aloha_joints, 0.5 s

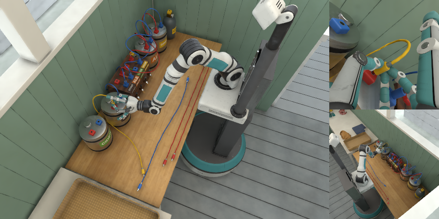R joints -46 42 115 36 -66 80, 627 389 233, 97 23 -9, 22 -97 -7, 12, tips 0 -14 142, 100 -33 140, 6 12 143, -7 12 142, -110 -36 130. Torso joints 667. Base. Camera 66 958 1395, 20 -47 -86, -92 -38 0
[-0.796, 0.729, 2.001, 0.629, -1.145, 1.402, 0.08, 0.000, -0.014, 0.142, 0.100, -0.033, 0.140, 0.006, 0.012, 0.143, -0.007, 0.012, 0.142, -0.110, -0.036, 0.130, 0.667, 0.000, 0.000, 0.000]

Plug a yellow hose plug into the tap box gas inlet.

[-0.803, 0.767, 1.986, 0.628, -1.186, 1.370, 0.00, 0.000, 0.011, 0.121, 0.100, -0.033, 0.140, -0.007, -0.009, 0.125, 0.007, -0.008, 0.125, -0.114, -0.036, 0.128, 0.667, 0.000, 0.000, 0.000]
